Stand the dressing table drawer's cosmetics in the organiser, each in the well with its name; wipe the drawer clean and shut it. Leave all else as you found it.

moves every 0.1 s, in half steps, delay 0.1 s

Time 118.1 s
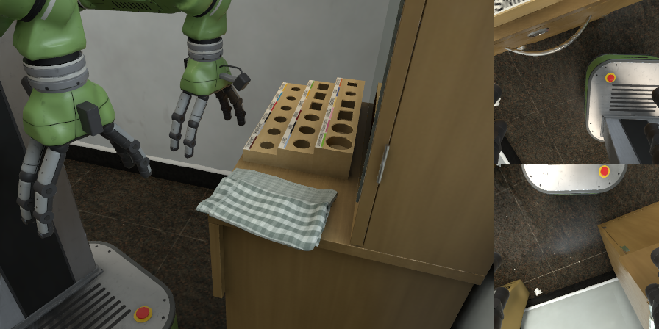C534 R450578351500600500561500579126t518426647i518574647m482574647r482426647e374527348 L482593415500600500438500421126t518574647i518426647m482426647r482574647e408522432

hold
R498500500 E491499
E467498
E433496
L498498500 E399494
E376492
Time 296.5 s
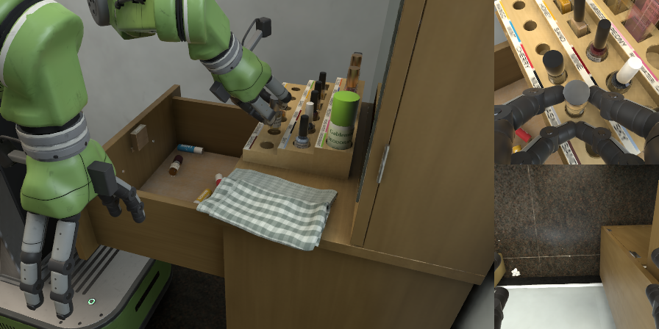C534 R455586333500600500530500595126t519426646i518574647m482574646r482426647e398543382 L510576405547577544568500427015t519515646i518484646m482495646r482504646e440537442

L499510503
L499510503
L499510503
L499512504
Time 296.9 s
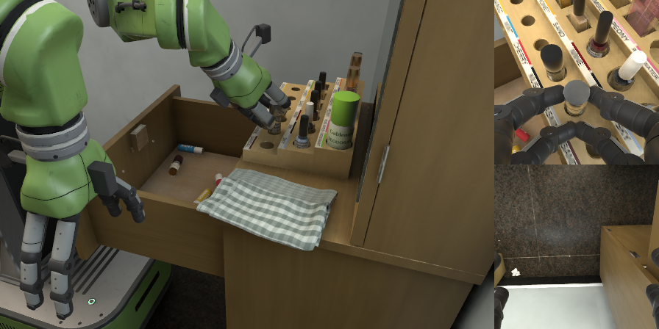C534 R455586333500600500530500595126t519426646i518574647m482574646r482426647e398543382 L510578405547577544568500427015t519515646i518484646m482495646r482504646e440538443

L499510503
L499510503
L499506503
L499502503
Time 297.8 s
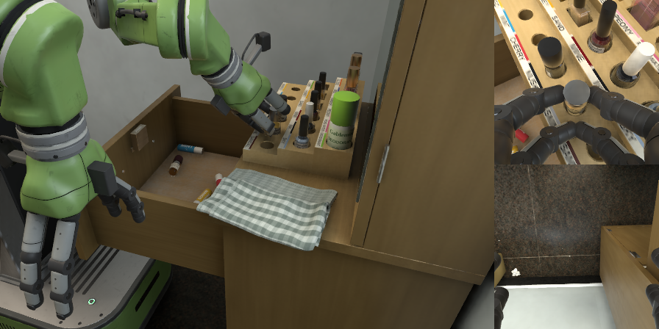C534 R455586333500600500530500595126t519426646i518574647m482574646r482426647e398543382 L510581405547577544568500427015t519515646i518484646m482494646r482505646e440539443

Li500499500m500499500r500501500
Lt500502500i500499499m500499499r500501499
Lt500502500i500498499m500498499r500502499
Lt500504499i500497499m500497499r500503499
Lt500507500i500492500m500488500r500512500
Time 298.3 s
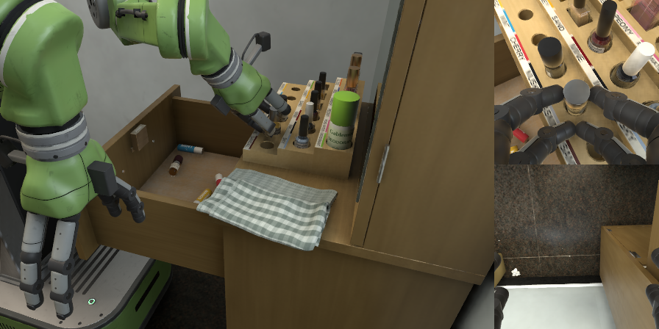C534 R455586333500600500530500595126t519426646i518574647m482574646r482426647e398543382 L510581405547577544568500427020t519518646i518481646m482492646r482507646e440539443

Li500494501m500487501r500514501
Lt500502501i500497501m500489501r500512501
Lt500499501i500501501r500507500
Li500503501
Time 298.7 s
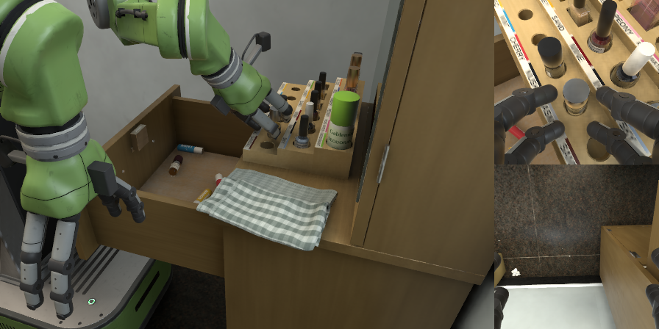C534 R455586333500600500530500595126t519426646i518574647m482574646r482426647e398543382 L510581405547577544568500427033t519524646i518475646m482480647r482519647e440539443

Li500502500
hold
hold
L487484493
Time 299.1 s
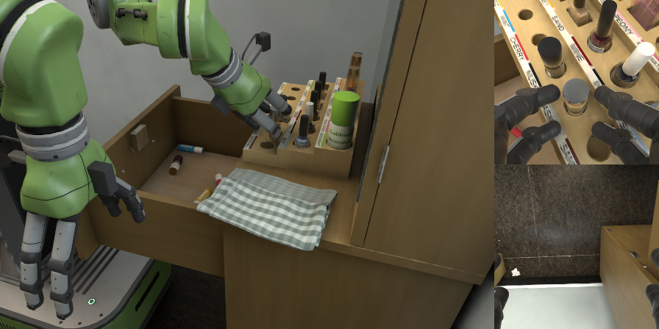C534 R455586333500600500530500595126t519426646i518574647m482574646r482426647e398543382 L510581405547577544568500427029t519522647i518478647m482478647r482522647e440539443

L474472485496498499500
L462476485479484492500
L456490493462470487500
L458498501453462485500
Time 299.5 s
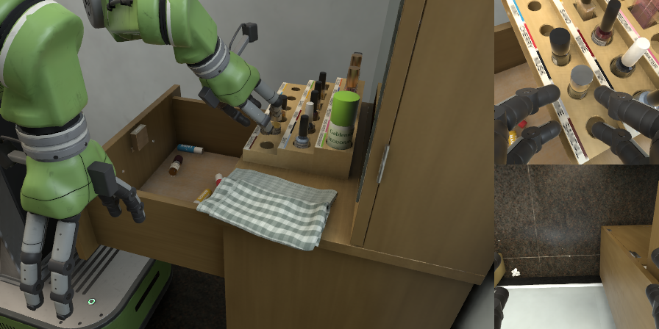C534 R455586332500600500530500595126t519426646i518574647m482574646r482426647e398543382 L504577402547579539573490432029t519522647i518478647m482478647r482522647e437539443

L464502505450460487500
L467510508450458488500
L468516510449458491500
L466526513450460493500
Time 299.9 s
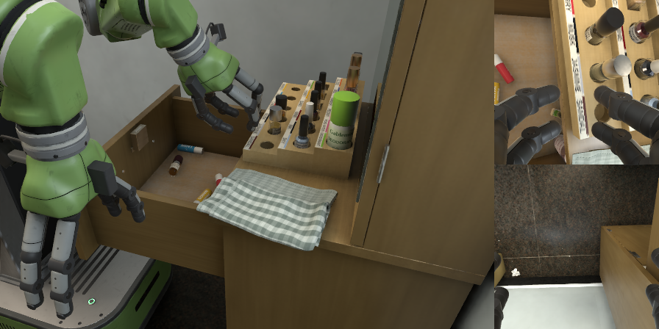C534 R455586333500600500530500595126t519426646i518574647m482574646r482426647e398543382 L497579402546586523586464464029t519522647i518478647m482478647r482522647e432545451

L463536516448460495500
L464548518447460498500
L467556517445462498500
L476564516446464500500
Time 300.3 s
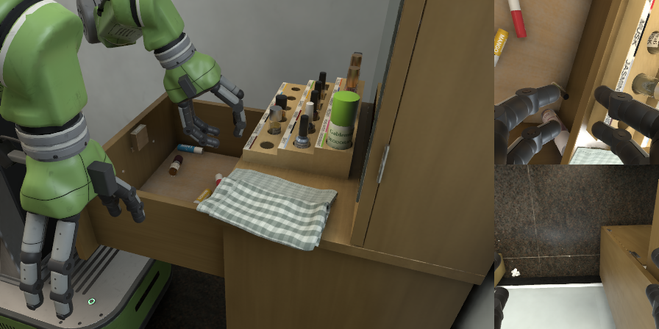C534 R455586333500600500530500595126t519426646i518574647m482574646r482426647e399543382 L490587404545589502589455506029t519522647i518478647m482478647r482522647e425553464

L483566512446464500500
L494566506446464502500
L503566501447464504500
L516564497445464507500
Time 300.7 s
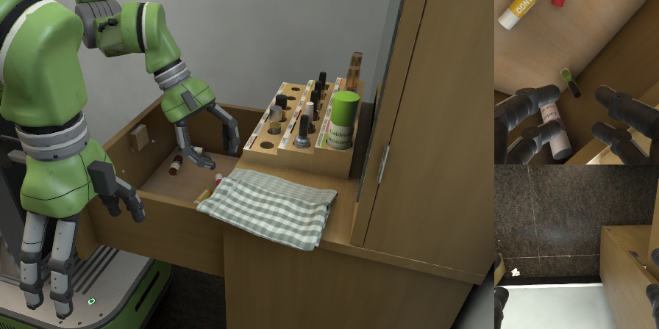C534 R455586333500600500530500595126t519426646i518574647m482574646r482426647e399543382 L487601405547586480583466545029t519522647i518478647m482478647r482522647e417561479

Re500502500 L523564493446466509500e482508535
L531564486451470509500
L536564482457474509500
L533552483473484507500
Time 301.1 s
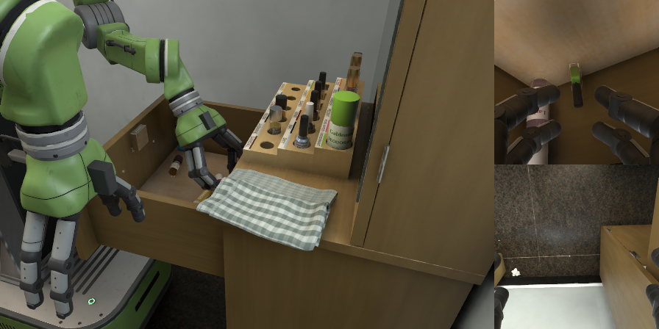C534 R455586333500600500530500595126t519426646i518574647m482574646r482426647e399543382 L492614402548579462570492571029t519522647i518478647m482478647r482522647e414563486

L524534488486494502500
L511516494
L502506499
hold
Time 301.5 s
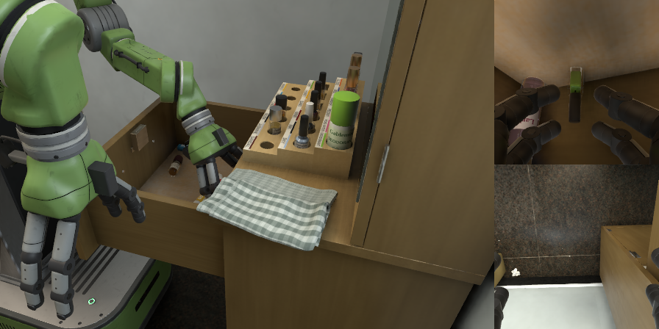C534 R455586333500600500530500595126t519426646i518574647m482574646r482426647e399543382 L497621400548576457566501575029t519522647i518478647m482478647r482522647e416564485

hold
L506506498500506500500t500497500i500503500m500502500r500497500
L510514493500512500500t500496499i500505499m500505499r500495499
L513518489501514502500t500490497i500513496m500515495r500487496
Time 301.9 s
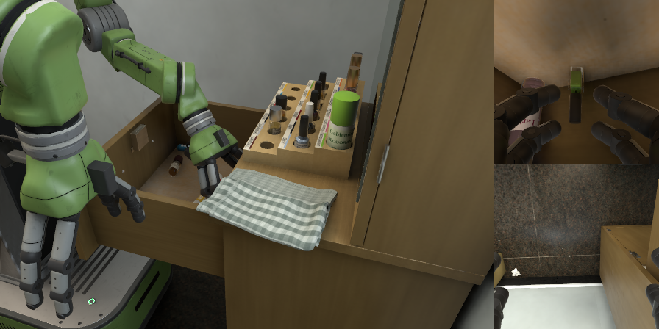C534 R455586333500600500530500595126t519426646i518574647m482574646r482426647e399543382 L497622399547576455568501573026t519521647i518479647m482479647r482521646e416564484

L513518489500512500500t500497499i500503499m500504499r500497499
L512516492498506501500t500502501i500497501m500497501r500502501
L510514493
L505508496500500500500
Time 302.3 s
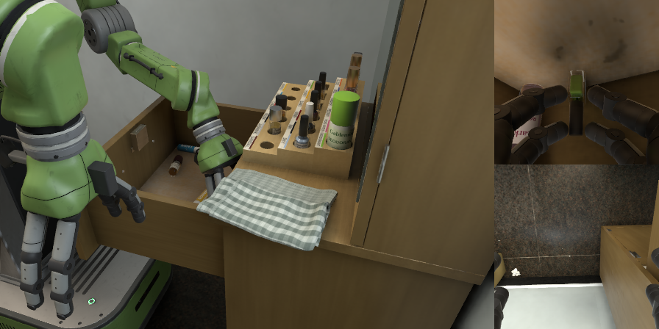C534 R455586333500600500530500595126t519426646i518574647m482574646r482426647e399543382 L500625397543576452573501568019t519518646i518483646m482483646r482517646e420564481

Li500499501r500502501
hold
hold
Lt500495500i500505500m500505500r500495500
Li500506500
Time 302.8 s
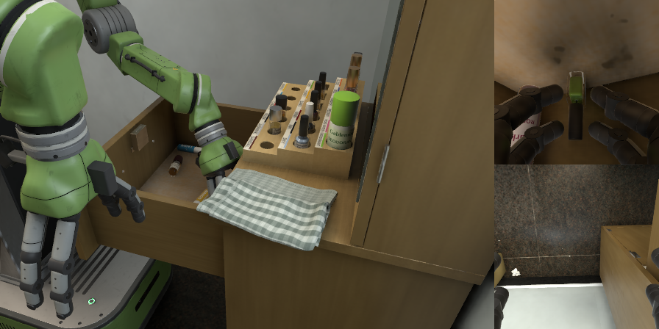C534 R455586333500600500530500595126t519426646i518574647m482574646r482426647e399543382 L501626396543576452573501568023t519519647i518480647m482481647r482520647e421564480

Lt500495500i500506500m500505500r500494500
Lt500495500i500506500m500505500r500494500
Lt500495500i500506500m500505500r500495500
Lt500495500i500506500m500501500r500499500
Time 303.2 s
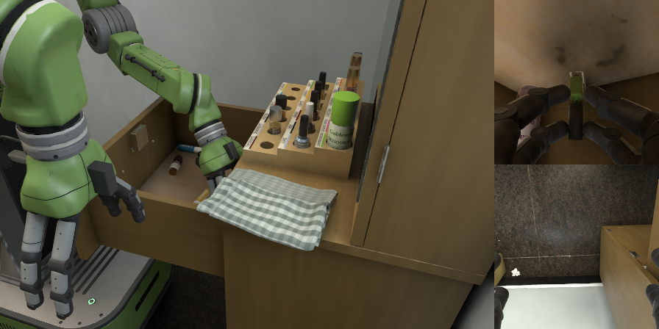C534 R455586333500600500530500595126t519426646i518574647m482574646r482426647e399543382 L501626396543576452573501568009t519512647i518488647m482486647r482513647e421564480

Lt500495500i500506499
Lt500495500i500506499m500500499
Lt500499500i500502499m500503499r500496499
Lt500496497i500508496m500511496r500489496
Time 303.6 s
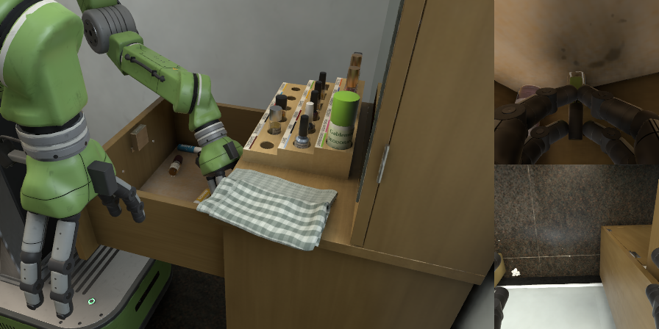C534 R455586333500600500530500595126t519426646i518574647m482574646r482426647e399543382 L501626396543576452573501568000t519507647i518493647m482485647r482514647e421564480

Lt500495497i500509496m500512496r500488496
Lt500489494i500516492m500519492r500481491
Lt500495498i500508497m500511496r500489496
Lt500499499i500502499m500506498r500494498
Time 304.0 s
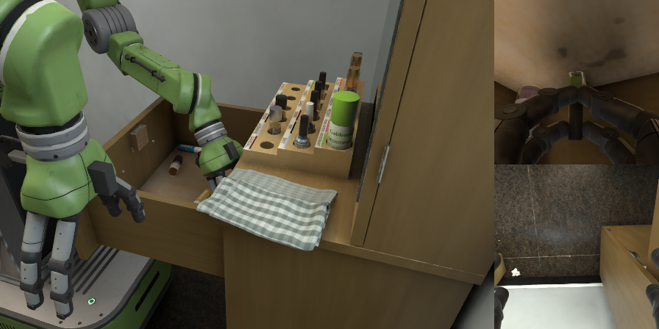C534 R455586333500600500530500595126t519426646i518574647m482574646r482426647e399543382 L501626396543576452573501568000t519506646i518495646m482487647r482512647e421564480

hold
Lt500499499
L500494500
L490492503
